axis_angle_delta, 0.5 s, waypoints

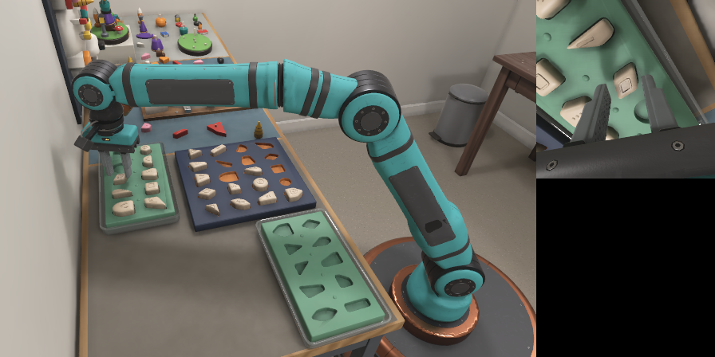R 901 -316 62, 0 0 -100, 93 -37 0, 33. Base. Camera 824 493 673, -27 -72 -64, -95 31 6

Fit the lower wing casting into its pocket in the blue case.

position: 0.0 0.0 -1.7
base: 0.0 0.0 0.0
